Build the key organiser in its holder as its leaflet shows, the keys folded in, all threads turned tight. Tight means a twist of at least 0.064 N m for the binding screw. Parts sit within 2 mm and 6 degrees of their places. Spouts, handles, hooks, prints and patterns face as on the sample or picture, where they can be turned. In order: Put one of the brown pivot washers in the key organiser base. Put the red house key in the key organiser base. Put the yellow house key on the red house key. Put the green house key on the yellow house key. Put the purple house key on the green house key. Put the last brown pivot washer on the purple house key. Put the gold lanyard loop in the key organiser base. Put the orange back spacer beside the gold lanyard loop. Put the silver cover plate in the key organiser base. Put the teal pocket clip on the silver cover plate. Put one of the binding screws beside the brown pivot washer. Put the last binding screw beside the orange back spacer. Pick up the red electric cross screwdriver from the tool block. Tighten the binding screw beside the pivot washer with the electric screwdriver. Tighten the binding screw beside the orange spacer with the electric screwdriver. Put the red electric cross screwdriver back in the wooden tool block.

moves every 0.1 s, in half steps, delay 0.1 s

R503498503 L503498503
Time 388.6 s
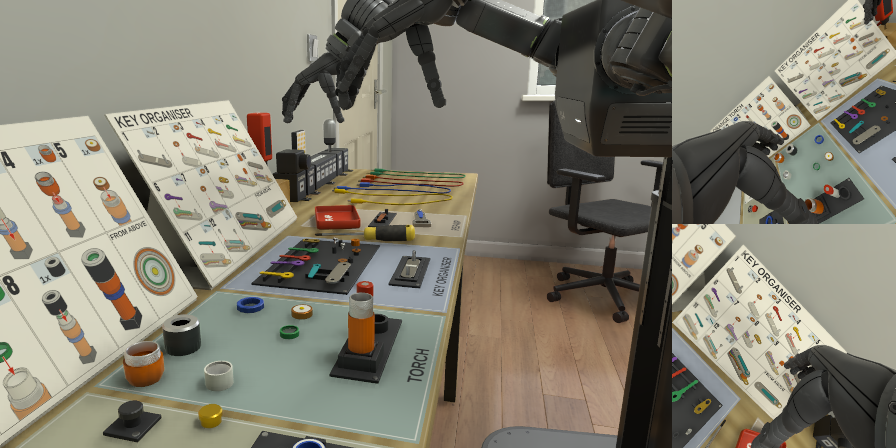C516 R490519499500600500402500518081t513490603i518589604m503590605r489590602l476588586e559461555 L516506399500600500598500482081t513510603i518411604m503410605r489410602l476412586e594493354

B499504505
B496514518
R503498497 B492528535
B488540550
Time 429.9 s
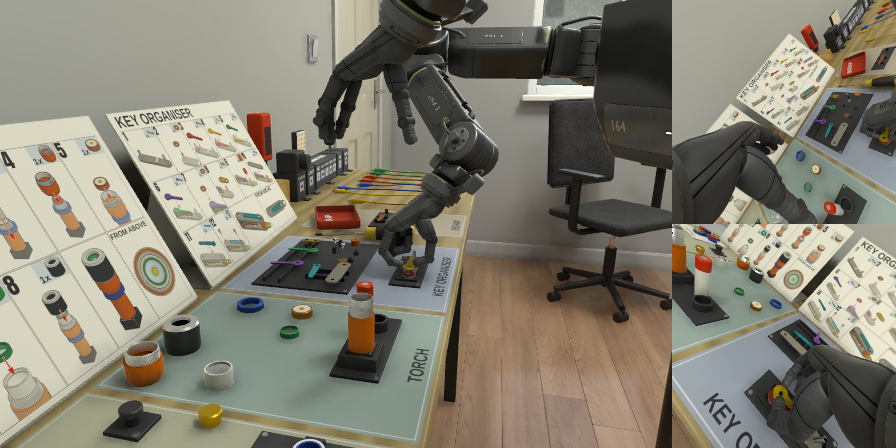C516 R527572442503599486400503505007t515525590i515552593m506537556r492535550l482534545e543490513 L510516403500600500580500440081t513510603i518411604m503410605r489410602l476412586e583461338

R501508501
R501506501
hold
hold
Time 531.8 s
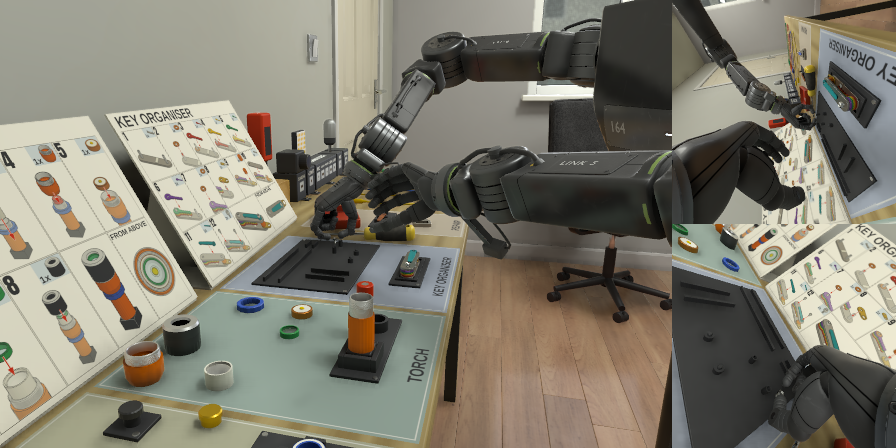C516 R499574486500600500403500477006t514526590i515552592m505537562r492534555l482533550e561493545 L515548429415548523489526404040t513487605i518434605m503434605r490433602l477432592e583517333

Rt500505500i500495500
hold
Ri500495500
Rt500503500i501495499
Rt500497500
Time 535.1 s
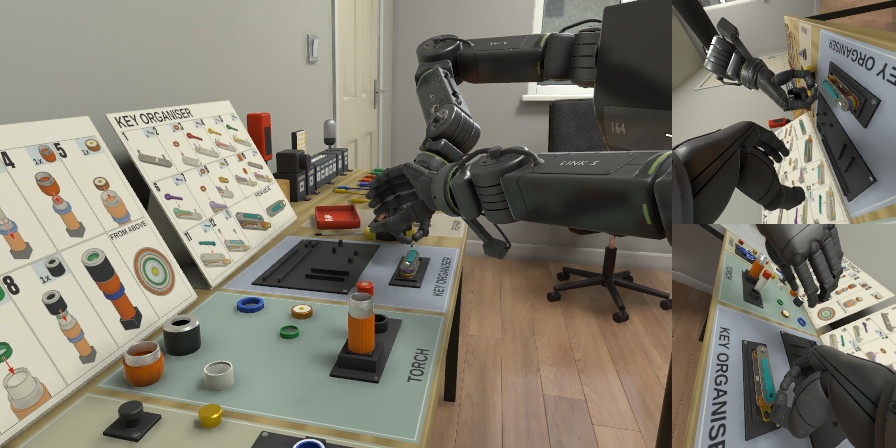C516 R530567458500600500415500447000t515530590i516546592m506537559r492534553l482533548e557494541 L515548429415548523489526404040t513487605i518434605m503434605r490433602l477432592e583517333

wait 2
R503500500499510501500
R503500500499524501500
R503500500497538503500
R503498500497548506500
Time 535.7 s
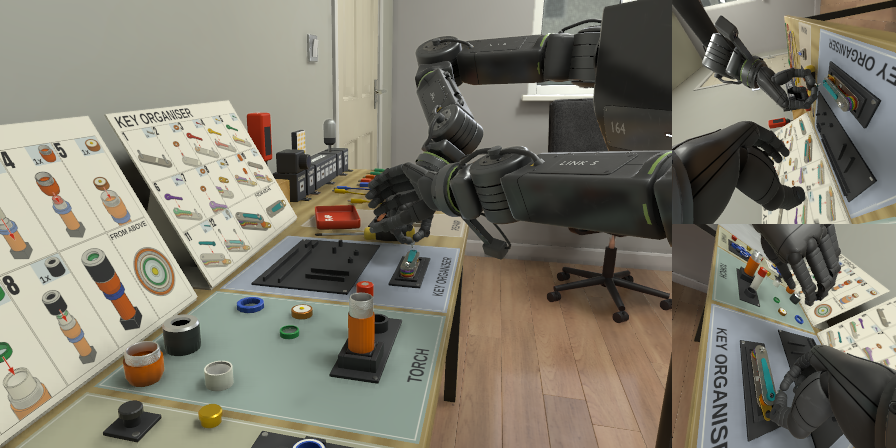C516 R531567459499600499412499453000t515530590i515546592m506537559r492534553l482533548e557495541 L515548429415548523489526404040t513487605i518434605m503434605r490433602l477432592e583517333

R506500500496558507500e476522465
R507500499496566507500e466514449
R508500494494570506500e446466418
R508500494496570507500t500502499i501497498e435408378
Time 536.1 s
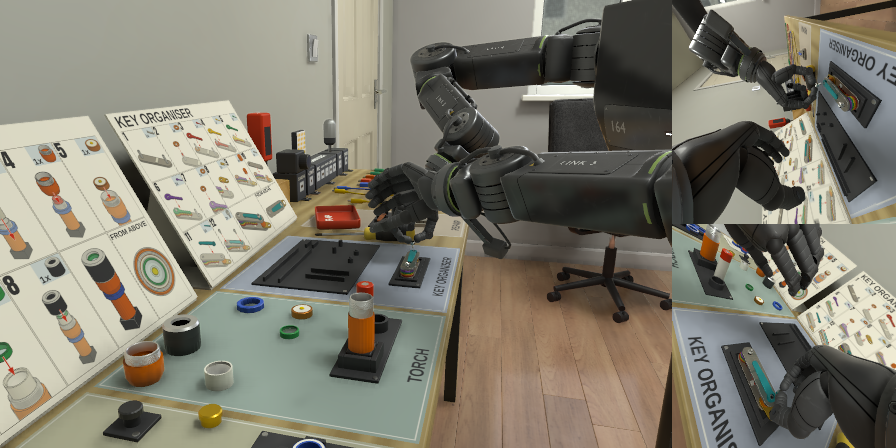C516 R531567459496600498401496484000t515530590i515546592m506537559r492534553l482533548e554499536 L515548429415548523489526404040t513487605i518434605m503434605r490433602l477432592e583517333

R504498499497562508500e442384366
R500496503499552507500e461390375
R500496506500540506500e479420400
R500496506500532503500e489444424
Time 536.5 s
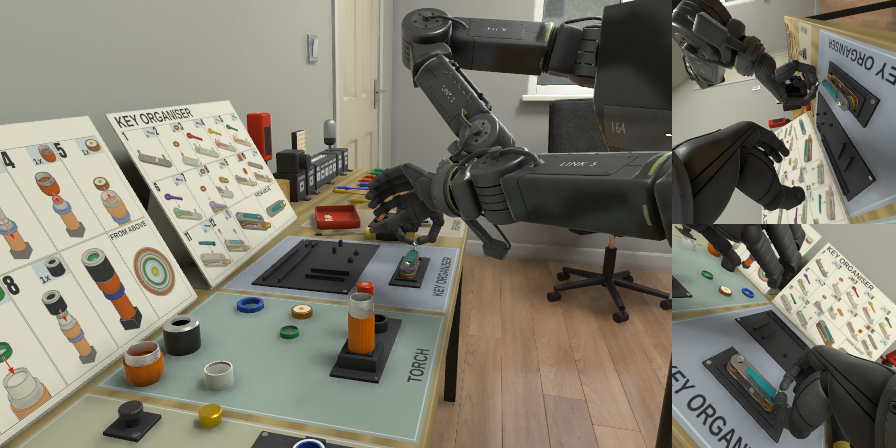C516 R532568458491600497402492517000t515530590i516546592m506537559r492534553l482533548e545485518 L515548429415548523489526404040t513487605i518434605m503434605r490433602l477432592e583517333

hold
hold
R501500501500504500500
hold
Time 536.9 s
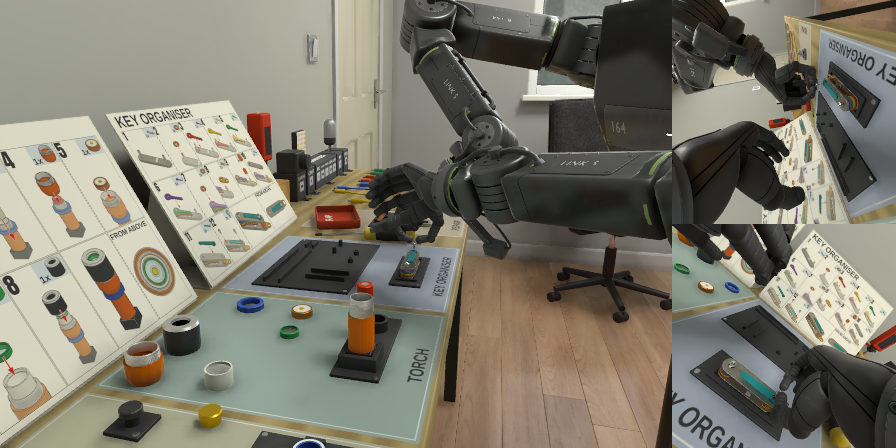C516 R531567458490599498404491528000t515530590i516546592m506537559r492534553l482533548e543478508 L515548429415548523489526404040t513487605i518434605m503434605r490433602l477432592e583517333

hold
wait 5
R501502501
R501504501
R501506501
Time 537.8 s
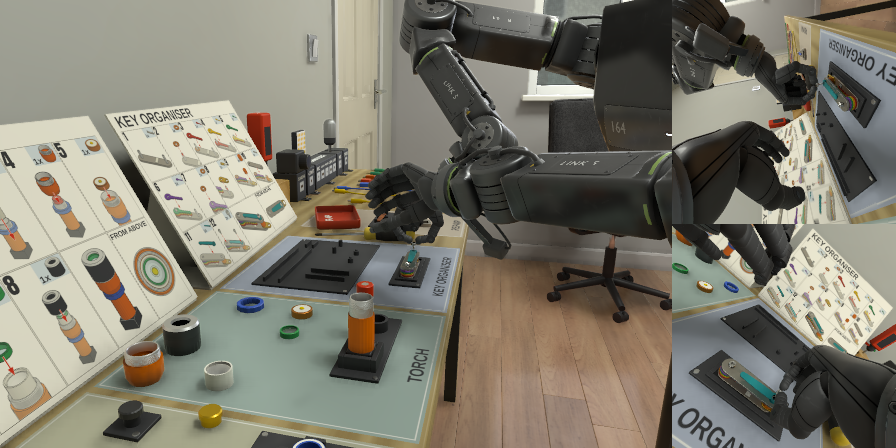C516 R531568458490599498405491529000t515530590i516546592m506537559r492534553l482533548e543478508 L515548429415548523489526404040t513487605i518434605m503434605r490433602l477432592e583517333

hold
R503504500
hold
hold
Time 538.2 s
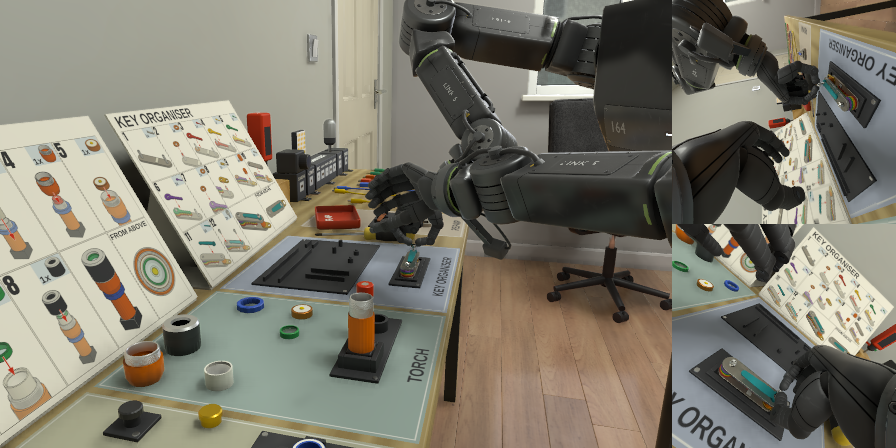C516 R531568458490599498405491529000t515530590i516546592m506537559r492534553l482533548e543479508 L515548429415548523489526404040t513487605i518434605m503434605r490433602l477432592e583517333

hold
R500498500
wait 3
R503500500
R503502500
hold
R501502501
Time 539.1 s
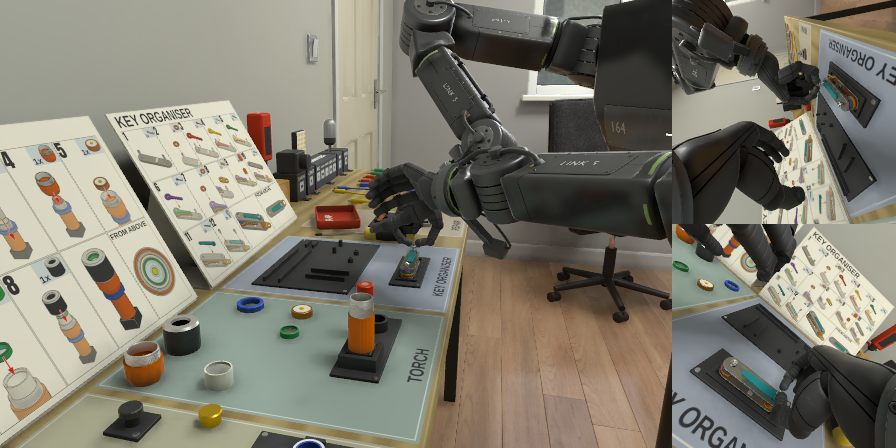C516 R531569458490599498405491529000t515530590i516546592m506537559r492534553l482533548e543479508 L515548429415548523489526404040t513487605i518434605m503434605r490433602l477432592e583517333

R501502501
hold
Ri500498499
hold
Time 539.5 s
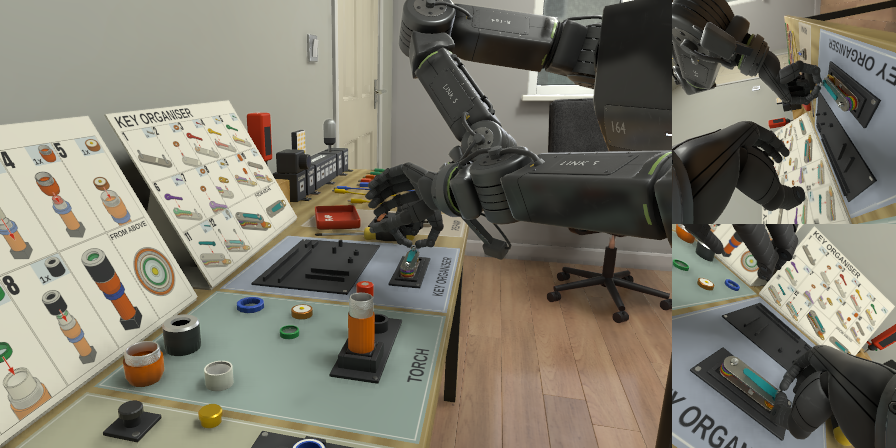C516 R531569458490599498405491529000t515530590i516546592m506537559r492534553l482533548e543479508 L515548429415548523489526404040t513487605i518434605m503434605r490433602l477432592e583517333

hold
Rt500501500i500499500
Rt501500500i501500500
Rt500499500i500501500
Rt500498500i500502500
Rt500496500i499505500m500500501
Rt500498500m500500502r500500502l500500501
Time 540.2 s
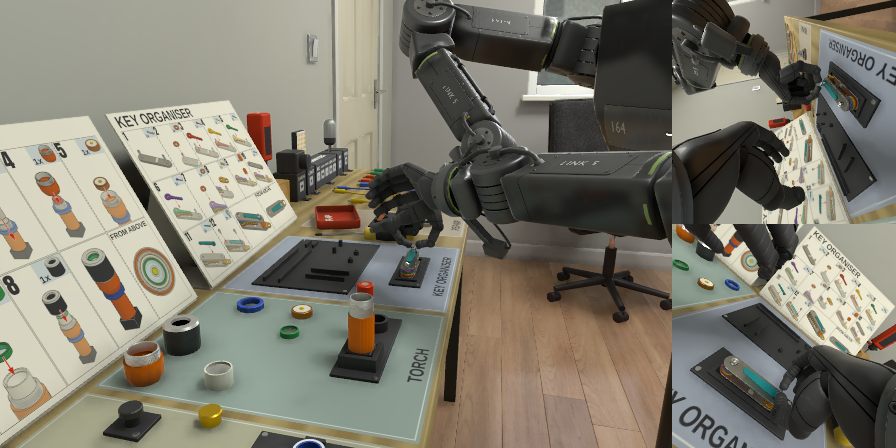C516 R531569458490599498405491529000t515529590i516547592m506537559r492534553l482533548e543479508 L515548429415548523489526404040t513487605i518434605m503434605r490433602l477432592e583517333

Rm500500503
Rt500501500
Rr500500501l500500501
hold
Rl501500501
hold
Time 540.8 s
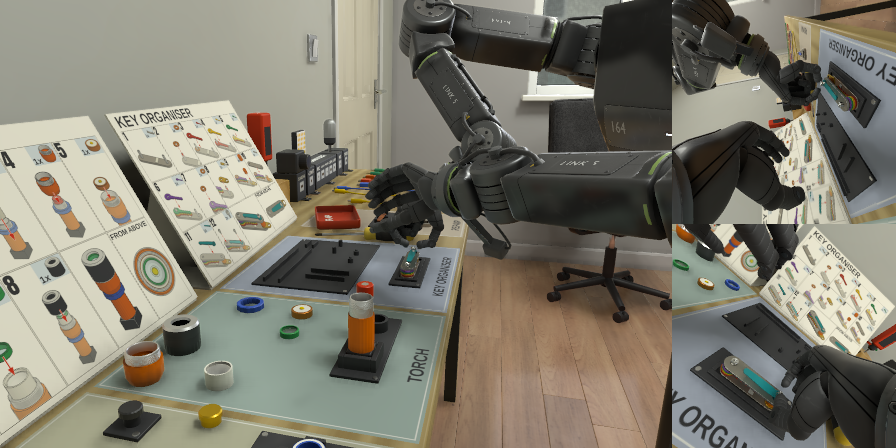C516 R531569458490599498405491529004t515528590i515551592m506537562r492534555l482533550e543479508 L515548429415548523489526404040t513487605i518434605m503434605r490433602l477432592e583517333

hold
R503494500e500490494 L503494500
R503482500e500478494 L503482500e500486500
R501464501e501462496 L503464500e500468500
R501446501e501450501 L501446501e497452500
R501438501e501444501 L501438501e497442500
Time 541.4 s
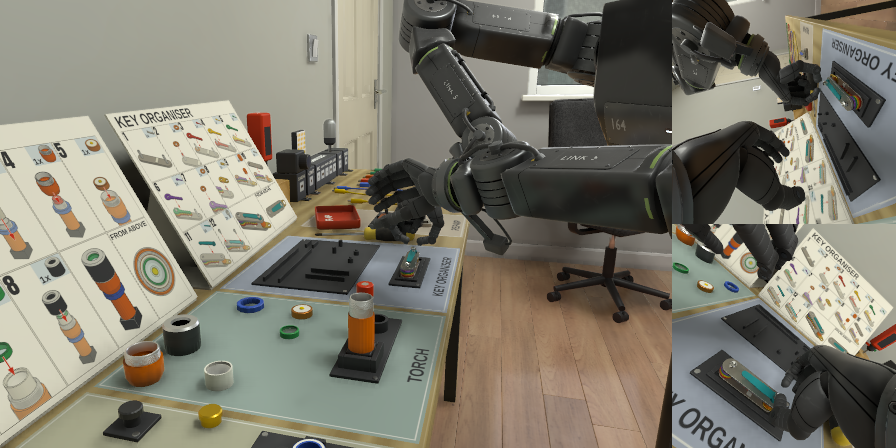C516 R531566458490599498405491529004t515528590i515551592m506537562r492534555l483533550e543474507 L515544429415548523489526404040t513487605i518434605m503434605r490433602l477432592e583513332

R501436501e501442501 L501436501e497438500
R501438501e500442500 L501438501e497440500
R500442500e500444500 L501442501e499442501
R501448499e497448497 L503446500e501448501
